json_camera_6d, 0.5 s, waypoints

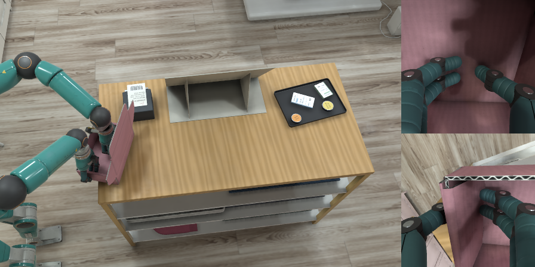R -423 157 1440, -3 59 81, 17 -79 58, 26, tips 0 -21 146, 12 22 147, -12 22 147. L -356 52 1516, -2 47 88, 20 -86 46, 17, tips 0 17 143, 12 -16 145, -12 -17 144. Base. Camera 2203, 1 -47 -88
{"right": {"position": [-0.423, 0.157, 1.440], "rotation": [-0.984, -0.156, 0.082, 0.174, -0.792, 0.585], "gripper": 0.026, "thumb": [0.000, -0.021, 0.146], "index": [0.012, 0.022, 0.147], "middle": [-0.012, 0.022, 0.147]}, "left": {"position": [-0.356, 0.052, 1.516], "rotation": [-0.979, -0.185, 0.079, 0.201, -0.864, 0.462], "gripper": 0.017, "thumb": [0.000, 0.017, 0.143], "index": [0.012, -0.016, 0.145], "middle": [-0.012, -0.017, 0.144]}, "base": [0.000, 0.000, 0.000]}

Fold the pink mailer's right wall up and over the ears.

{"right": {"position": [-0.421, 0.164, 1.443], "rotation": [-0.984, -0.156, 0.081, 0.174, -0.809, 0.561], "gripper": 0.000, "thumb": [0.000, 0.002, 0.136], "index": [0.012, 0.004, 0.140], "middle": [-0.012, 0.003, 0.141]}, "left": {"position": [-0.357, 0.057, 1.527], "rotation": [-0.979, -0.190, 0.070, 0.200, -0.863, 0.464], "gripper": 0.024, "thumb": [0.000, 0.021, 0.145], "index": [0.012, -0.021, 0.147], "middle": [-0.012, -0.020, 0.146]}, "base": [0.000, 0.000, 0.000]}
